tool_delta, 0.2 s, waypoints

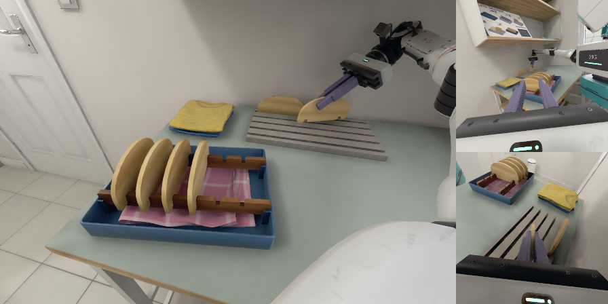R 274 236 539, -76 64 -14, -20 -2 98, 7. L -396 156 145, 87 1 49, 49 0 -87, 35. Base. Head -37 38. Camera 334, 0 61 79, 100 0 0

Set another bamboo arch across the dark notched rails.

R520479517509500492493 L500500500500500500500 B500500500
